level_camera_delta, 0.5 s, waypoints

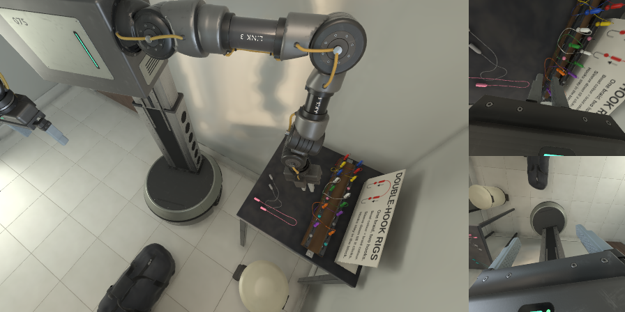R -533 500 355, 0 100 0, -97 0 25, 110. L 243 776 306, 38 91 -16, 85 -42 -32, 18. Base. Camera 1689, -2 87 49, 100 3 0

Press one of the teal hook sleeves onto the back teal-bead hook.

R500500500 L528559591476456526500
